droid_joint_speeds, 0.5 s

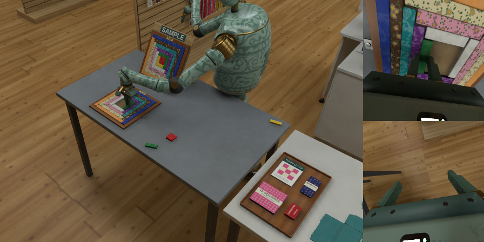R joints 60 -5 55 100 96 130 91, 492 -516 154, 33 -19 -93, -43 -90 3, 110. L joints 52 33 -22 60 81 -122 -70, 561 419 31, 0 0 -100, 92 -38 0, 20. Torso joints 332. Base. Camera -217 1814 1313, 23 -71 -67, -95 -31 0

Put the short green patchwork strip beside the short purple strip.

[0.00, 0.00, 0.00, 0.00, 0.00, 0.00, 0.00, 0.00, 0.00, 0.00, 0.00, 0.01, -0.01, 0.02, -0.01, 0.68, 0.000, 0.000, 0.000, 0.000]
